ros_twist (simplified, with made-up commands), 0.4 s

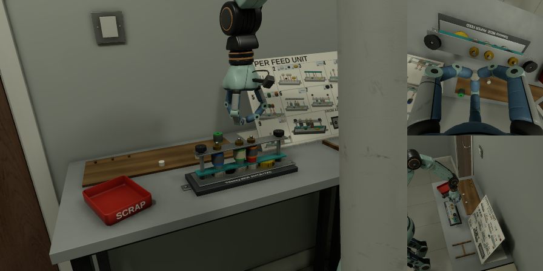R 428 40 133, 0 0 -100, 28 96 0, 11, tips 0 -14 131, 12 7 132, -11 7 132. Base. Camera -199 371 357, 89 -31 -34, -36 -93 -7

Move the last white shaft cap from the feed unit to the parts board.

twist: {linear: {x: 0.177, y: 0.054, z: -0.085}, angular: {x: 0.00, y: 0.00, z: 0.00}}
gripper: {position: 0.000}
thumb: {thumb_x: 0.000, thumb_y: 0.005, thumb_z: -0.006}
index: {index_x: -0.008, index_y: -0.004, index_z: -0.012}
middle: {middle_x: 0.007, middle_y: -0.004, middle_z: -0.010}
cmd_vel: {linear: {x: 0.000, y: 0.000}, angular: {z: 0.000}}
